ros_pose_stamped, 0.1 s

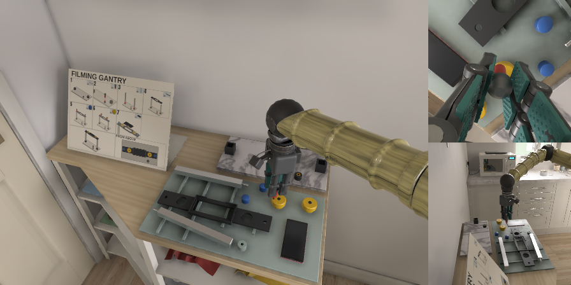R 765 -86 118, -1 1 -100, 73 69 0, 20. Camera 232 -277 765, 61 44 -66, 56 -83 -5
pose: {position: {x: 0.7647, y: -0.0862, z: 0.1179}, orientation: {x: -0.396, y: -0.918, z: -0.001, w: 0.005}}
gripper: {position: 0.0204}

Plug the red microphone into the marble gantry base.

pose: {position: {x: 0.8157, y: -0.0914, z: 0.1176}, orientation: {x: -0.436, y: -0.900, z: -0.005, w: 0.000}}
gripper: {position: 0.0000}
